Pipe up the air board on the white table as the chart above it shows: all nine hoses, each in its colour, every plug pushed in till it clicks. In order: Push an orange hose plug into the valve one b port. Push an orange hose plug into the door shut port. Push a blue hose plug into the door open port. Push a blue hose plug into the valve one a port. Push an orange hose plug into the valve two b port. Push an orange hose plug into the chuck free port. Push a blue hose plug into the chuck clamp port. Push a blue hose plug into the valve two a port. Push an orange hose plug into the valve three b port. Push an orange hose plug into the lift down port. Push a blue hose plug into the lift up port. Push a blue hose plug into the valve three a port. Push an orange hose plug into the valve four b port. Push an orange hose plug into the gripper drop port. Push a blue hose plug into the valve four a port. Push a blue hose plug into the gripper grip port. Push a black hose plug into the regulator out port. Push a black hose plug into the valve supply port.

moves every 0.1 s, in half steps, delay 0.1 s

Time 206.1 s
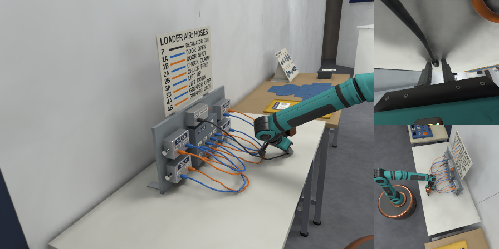C520 R607659551559570539445500584014

hold
R500496500
R500476500500494500500
R497454498500484500500
R488438497500472500500
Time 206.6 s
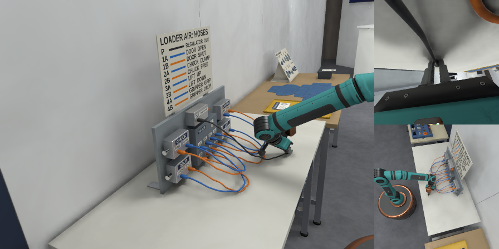C520 R607657551559570540444500583014

R476436496500462500500
R464440498500456500500
R456444496502452501500
R450448496501452501500
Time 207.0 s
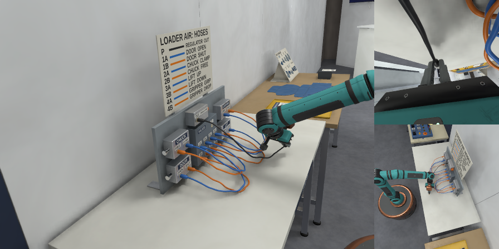C520 R602645550547570553425501566014

R447452494501452502500
R444458495500452503500
R442462495498452501500
R440464494501452502500
